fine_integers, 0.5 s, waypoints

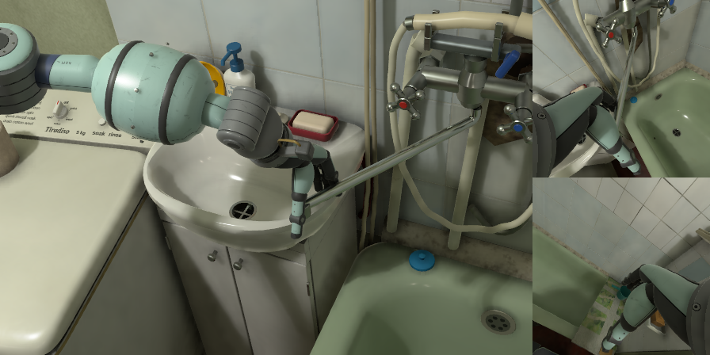R 384 17 1223, 0 0 -100, 100 0 0, 96, tips 15 -12 123, 21 106 124, 4 106 125, -13 107 122. L 410 714 1007, 17 -20 -96, -7 -98 19, 96, tips 15 12 123, 21 -106 124, 4 -106 125, -13 -107 122. Camera 740 98 1740, -40 61 -69, 88 45 -12
38377,1659,122336,22208,22190,-28,9600,1493,-1201,12307,2112,10562,12425,394,10631,12533,-1255,10666,12163,41001,71351,100661,29307,-739,2596,9600,1501,1200,12308,2095,-10632,12398,397,-10621,12530,-1255,-10691,12154

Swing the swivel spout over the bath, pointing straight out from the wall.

38386,1666,122332,22209,22196,-16,9600,1492,-1200,12307,2112,10562,12425,393,10631,12533,-1256,10666,12164,50062,65881,100629,29200,836,3357,9600,1501,1200,12308,2111,-10566,12424,397,-10619,12530,-1256,-10691,12154
